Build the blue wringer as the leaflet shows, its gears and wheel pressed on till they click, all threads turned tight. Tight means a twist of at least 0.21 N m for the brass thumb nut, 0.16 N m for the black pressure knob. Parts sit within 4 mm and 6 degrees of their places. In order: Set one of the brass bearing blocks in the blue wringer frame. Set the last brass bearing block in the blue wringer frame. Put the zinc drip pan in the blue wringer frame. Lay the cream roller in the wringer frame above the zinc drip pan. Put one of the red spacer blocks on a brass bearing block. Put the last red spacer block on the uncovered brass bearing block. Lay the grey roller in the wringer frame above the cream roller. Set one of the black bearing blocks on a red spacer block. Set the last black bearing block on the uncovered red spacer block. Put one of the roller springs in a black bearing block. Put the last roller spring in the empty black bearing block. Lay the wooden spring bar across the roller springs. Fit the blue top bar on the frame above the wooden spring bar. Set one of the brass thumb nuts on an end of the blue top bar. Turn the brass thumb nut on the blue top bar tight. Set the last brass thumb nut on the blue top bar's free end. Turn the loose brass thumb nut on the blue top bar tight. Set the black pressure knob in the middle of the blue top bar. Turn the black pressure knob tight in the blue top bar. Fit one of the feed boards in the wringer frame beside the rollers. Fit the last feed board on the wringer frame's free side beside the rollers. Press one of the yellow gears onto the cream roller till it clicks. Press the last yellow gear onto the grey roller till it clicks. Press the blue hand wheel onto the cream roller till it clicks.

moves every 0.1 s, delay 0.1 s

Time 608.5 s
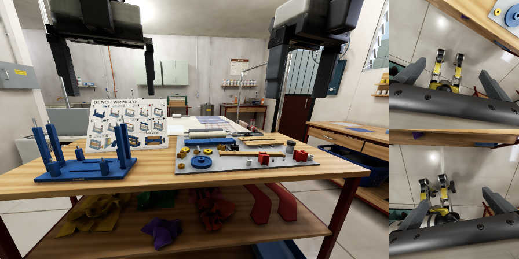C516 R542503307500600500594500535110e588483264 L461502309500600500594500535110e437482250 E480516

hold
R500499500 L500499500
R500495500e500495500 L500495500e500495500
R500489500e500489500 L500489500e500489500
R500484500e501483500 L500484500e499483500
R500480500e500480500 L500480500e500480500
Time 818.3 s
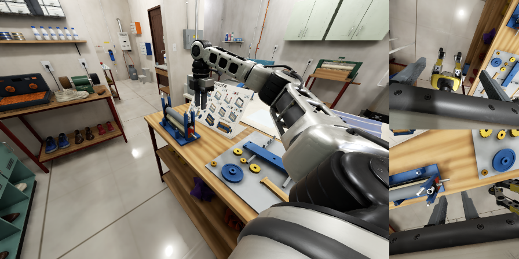C534 R503563382501600500559500419030e555528336 L435494293500600500577500564110e436472229 E460534

B437500499
B433500499
B431500499
B429500499
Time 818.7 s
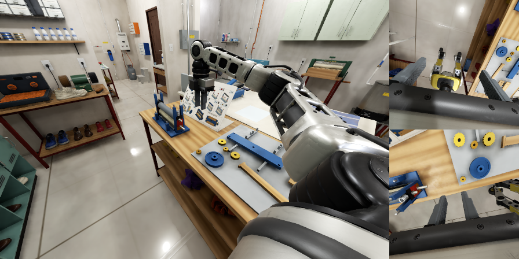C534 R503562382501600500559500419030e555528336 L436494293500600500577500564110e436472229 E460534

B427500499
B426500499
B427500499
B428500499
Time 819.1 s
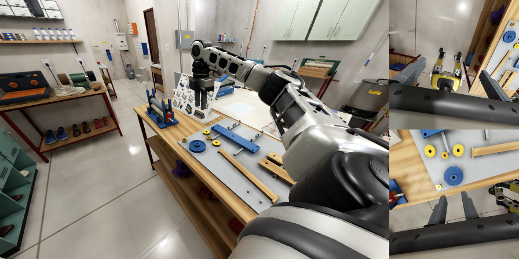C534 R503562382500600500559500419030e555528336 L436494293500600500577500564110e436472229 E460534

B430500499
B433500499
B437500499
B440500499
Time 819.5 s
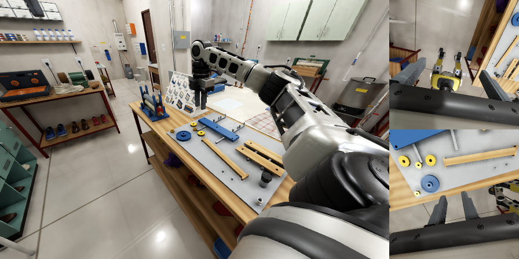C534 R503562382500600500559500419030e554528336 L435494293500600500577500564110e436472229 E460534

B445500499
B450500499
B456500500
B463500500
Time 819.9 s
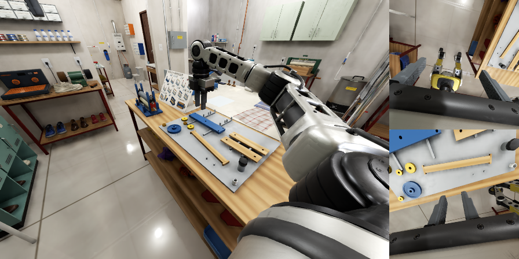C534 R503562382500600500559500419030e554528336 L435494293500600500577500564110e436472229 E460534

B470500500
B477500499
B484500499
B491500500
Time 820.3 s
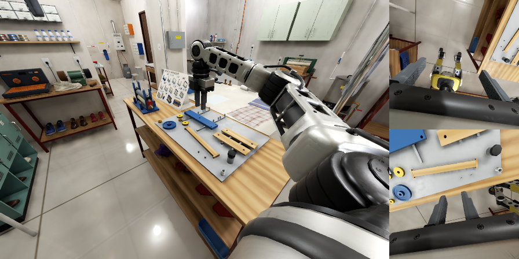C534 R503562382500600500559500419030e554528336 L435494293500600500577500564110e436472229 E460534

hold
hold
hold
hold
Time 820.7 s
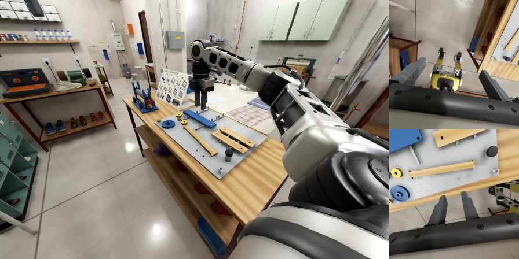C534 R503562382500600500559500419030e555528336 L435494293500600500577500564110e436472229 E460534

hold
hold
hold
R503506494500500500512
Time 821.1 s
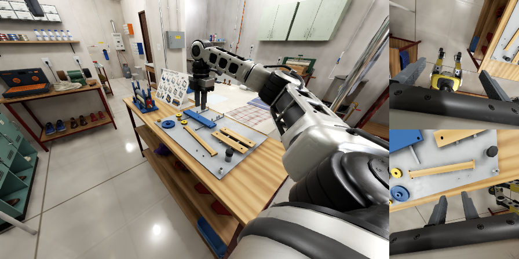C534 R503562382500600500559500419030e555528336 L435494293500600500577500564110e436472229 E460534

R507514487500499500500
R512523478
R516530472500499500500
R519535467500498500500
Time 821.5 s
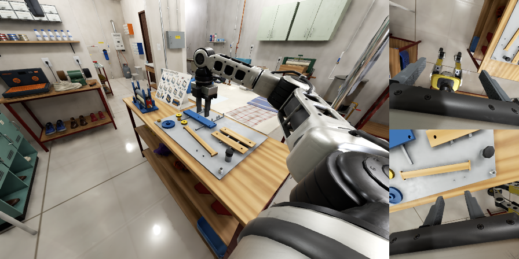C534 R507570375501600500560500420042e561531334 L436494293500600500577500564110e436472229 E460534

R519537465
R519537464499498500500
R519537464499498500500
R519537464
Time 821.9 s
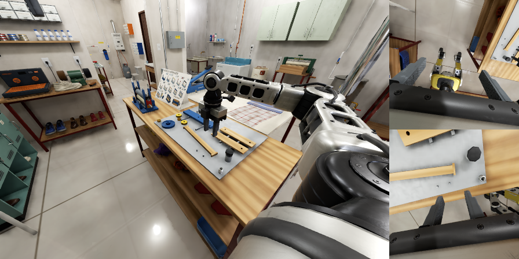C534 R515585360501600500562500422042e576536327 L435494293500600500577500564110e436472229 E460534

R519537465500498500500
R519535466
R517532469499498501500
R513524477
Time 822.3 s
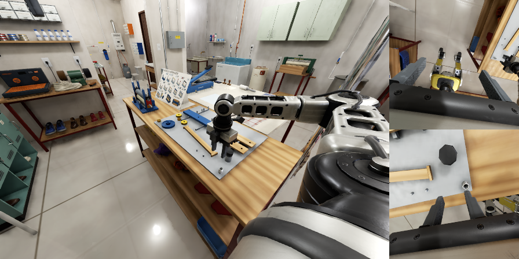C534 R523601345500600501564500423042e588537319 L435494293500600500577500564110e436472229 E460534

R508516485500499500500
R504508492
hold
hold
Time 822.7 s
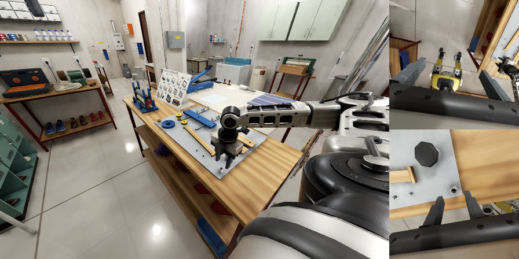C534 R526607340500600500565500424042e592536315 L435494293500600500577500564110e436472229 E460534

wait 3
R499500501
R499500502
hold
hold
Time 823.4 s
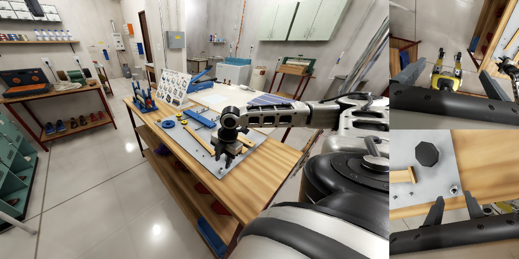C534 R526607340500600500565500424042e592536315 L435494293500600500577500564110e436472229 E460534

hold
R500507499
R500514499
R499517499
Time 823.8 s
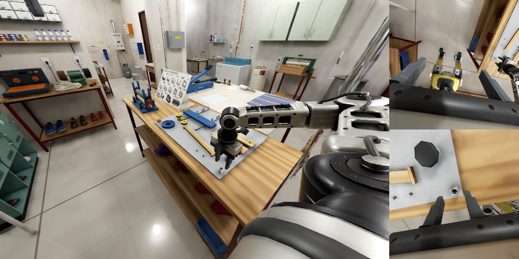C534 R526608340500600500565500424042e592536315 L435494293500600500577500564110e436472229 E460534

R499517499499501500500
R500515500
R501513500500500500500
R500510500
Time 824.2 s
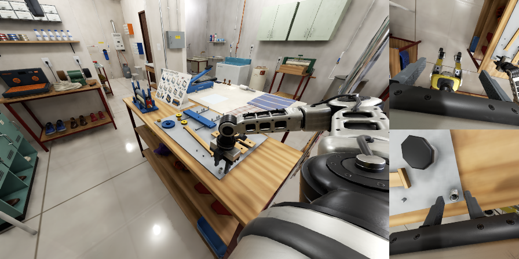C534 R525615340500600499564500423042e590538317 L435494293500600500577500564110e436472229 E460534

R500509500
hold
hold
hold
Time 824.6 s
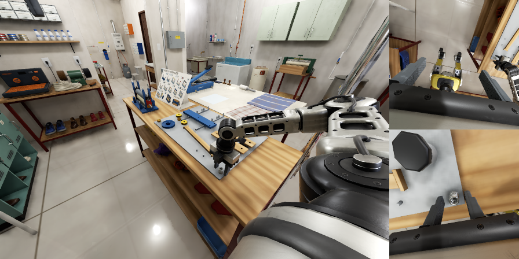C534 R525618340500600500565500424042e589539317 L435494293500600500577500564110e436472229 E460534

R500500500500500500497
hold
R500500500500500500497
hold
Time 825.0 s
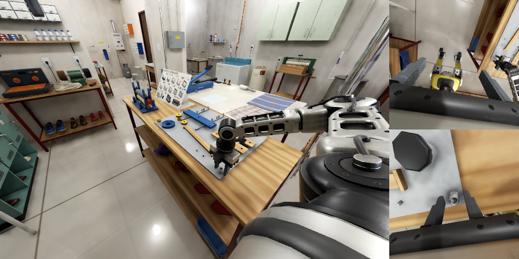C534 R525618340500600500565500424036e589538317 L435494293500600500577500564110e436472229 E460534

R500500500500500500497
hold
R500500500500500500497
hold
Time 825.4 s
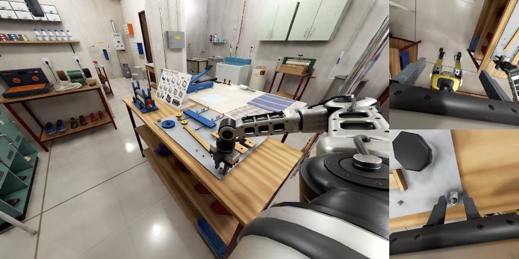C534 R525618340500600500565500424030e589538317 L435494293500600500577500564110e436472229 E460534

R500500500500500500497
hold
R500500500500500500497
hold
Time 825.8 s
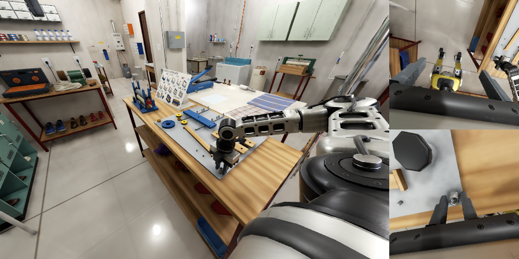C534 R525618340500600500565500424024e589538317 L435494293500600500577500564110e436472229 E460534

R500500500500500500497
hold
R500500500500500500497
hold
R500500500500500500497
hold
R500496500
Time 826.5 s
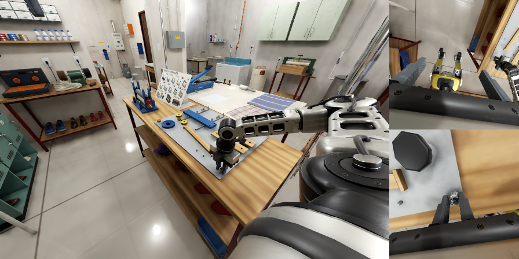C534 R525618340500600500565500424020e589538317 L435494293500600500577500564110e436472229 E460534

R500488500
R500476500500500500497
R500464500
R498456503
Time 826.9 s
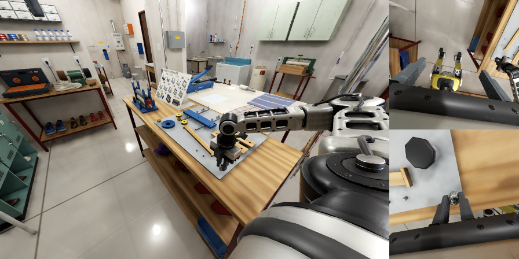C534 R525611340500600500565500424020e591537316 L435494293500600500577500564110e436472229 E460534

R495452508
R489454518500501500500
R482461530
R478468538e472499525 Le500500500
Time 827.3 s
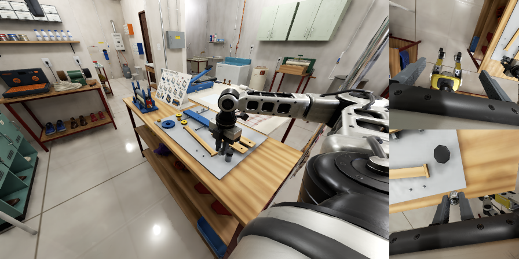C534 R522591345500600500564500423020e590536317 L435494293500600500577500564110e436472229 E460534

R476470540500501500500
R477469540500502500500
R477470539
R477470540501501500500
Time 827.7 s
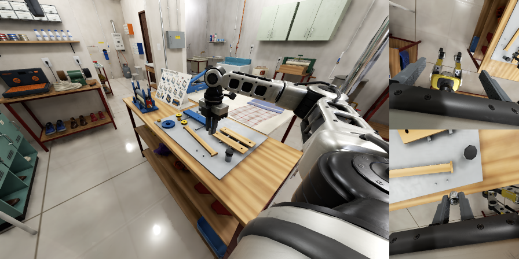C534 R513578362500600499562500422020e577535327 L436494293500600500577500564110e436472229 E460534

R477470540501501500500
R478470539501501500500
R478472537501501500500e457483511
R482477531501502500500
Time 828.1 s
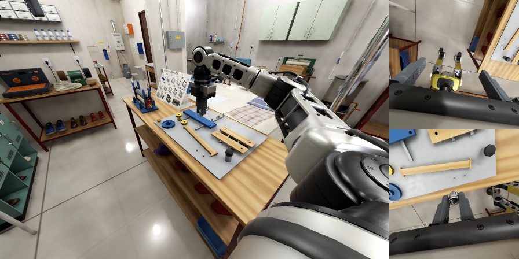C534 R503565379500600499562500421020e559531335 L435494293500600500577500564110e436472229 E460534

R487483523
R494491514
R498496506
hold
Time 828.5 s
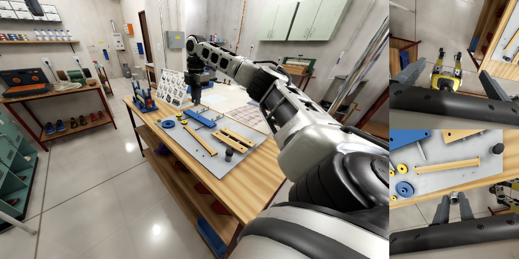C534 R498559387500600500560500420020e546526337 L435494293500600500577500564110e436472229 E460534

hold
hold
B503500500
B508500500
B514500500
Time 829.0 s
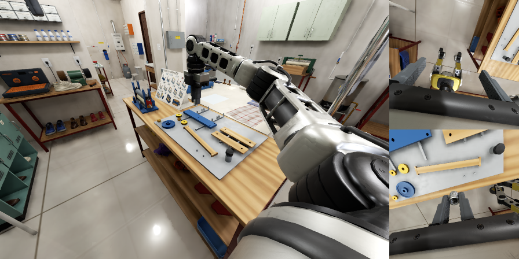C534 R498559387500600500560500420020e546526337 L436494293500600500577500564110e436472229 E460534

B519500500
B525500500
B530500500
B535500500
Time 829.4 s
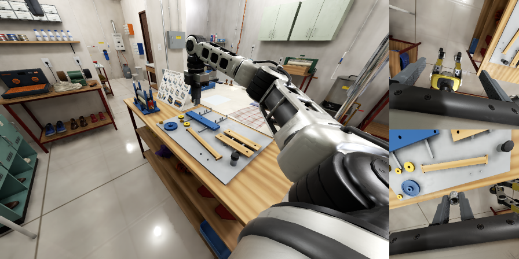C534 R498559387500600500560501420020e547526336 L435494293500600500577500564110e437472228 E460534

B540500500
B545500500
B550500500
B554500500
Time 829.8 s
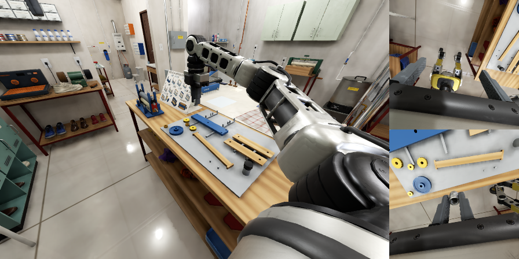C534 R498559387500600500560500420020e547526335 L435494293500600500577500564110e438472227 E460534

B558500500
B561500500
B564500500
B567500500
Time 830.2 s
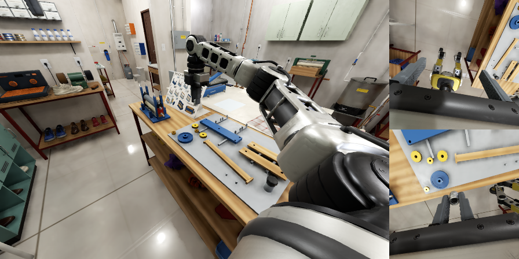C534 R498559387500600500560500420020e548526335 L435494293500600500577500564110e438472227 E460534

B569500500
B571500500
B573500500
B575500500
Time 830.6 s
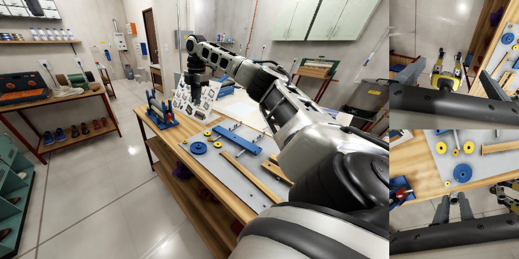C534 R498559387500600500560500420020e548526334 L435494293500600500577500564110e439472226 E460534

B576500500
B576500500
B576500500
B575500500
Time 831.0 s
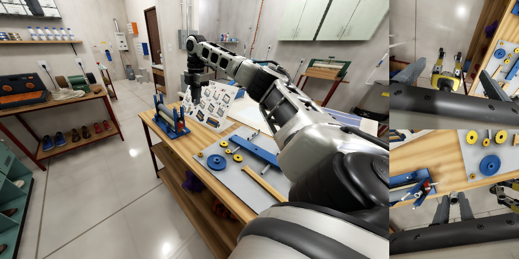C534 R498559387500600500560500420020e548526334 L435494293500600500577500564110e439472226 E460534

B574500500
B573500500
B571500500
B569500501
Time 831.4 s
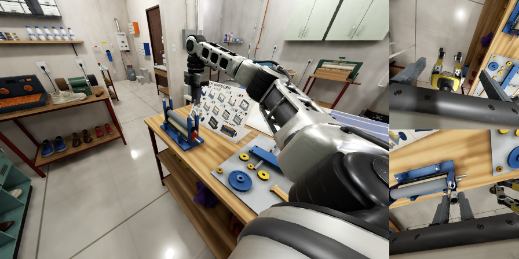C534 R498559387500600500560500420020e548526334 L435494293500600500577500564110e439472226 E460534

B567500501
B564500500
B560500500
B557500500
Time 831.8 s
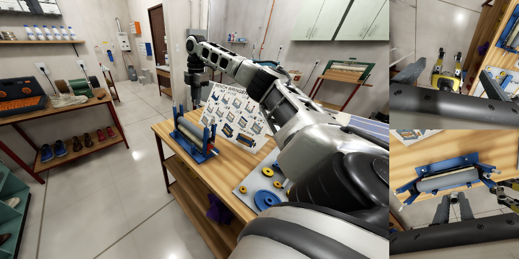C534 R498559387500600500560500420020e548526334 L436494293500600500577500564110e438472227 E460534

B553500500
B549500500
B544500500
B539500500
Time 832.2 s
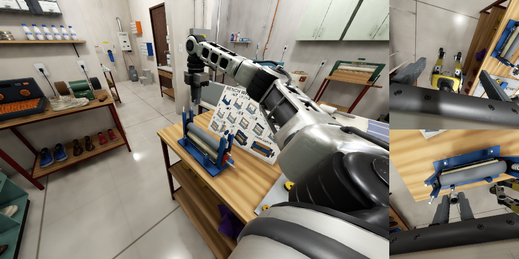C534 R498559387500600500560500420020e547526335 L436494293500600500577500564110e438472227 E460534

B534500500
B529500500
B524500500
B518500500
